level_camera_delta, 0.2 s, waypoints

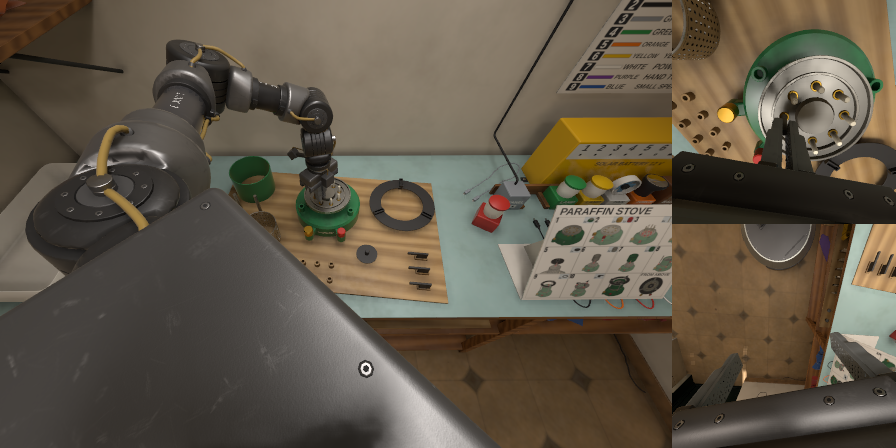R 423 336 -25, 0 100 0, -31 0 95, 110. L -48 636 545, 0 100 0, 68 0 73, 6. Base. Head 43 56. Camera 780, 0 83 56, 100 0 0

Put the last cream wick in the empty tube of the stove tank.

R500500500 L500505500500500500494 B500500500
